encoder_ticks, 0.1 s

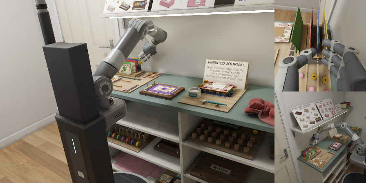R joints 14 47 31 70 11 67 -25, 763 247 968, 12 74 -66, 99 -7 9, 14, tips 0 -23 176, 30 15 178, 0 15 178, -30 15 178. Torso joints 632. Base. Camera -722 -909 1435, 71 60 -37, 61 -79 -11
2208,2584,2401,2843,2174,2811,1765,14,0,-23,176,30,15,178,0,15,178,-30,15,178,632,0,0,2048

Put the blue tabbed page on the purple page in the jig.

2205,2583,2401,2847,2179,2802,1768,10,0,-18,176,30,14,177,0,14,177,-30,15,178,632,0,0,2048
